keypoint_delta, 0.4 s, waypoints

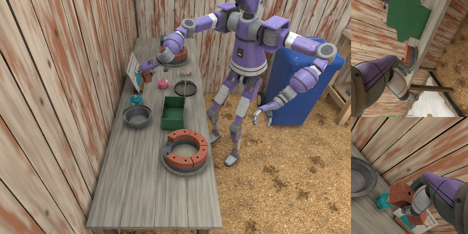R -182 853 1345, -18 92 35, -98 -16 -10, 39, tips 15 17 125, 22 71 125, 5 72 125, -12 71 121. L 497 958 1009, -18 79 -59, 98 15 -10, 62, tips 15 -9 125, 21 -85 126, 4 -85 126, -12 -86 122. Base. Camera 1109, 0 67 74, 100 -1 0

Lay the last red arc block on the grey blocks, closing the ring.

R501498501485498498515502501t501542485i498478493m500486496r500494498 L501500501504500499495499500t500501500m500500500r500499500 B542570499
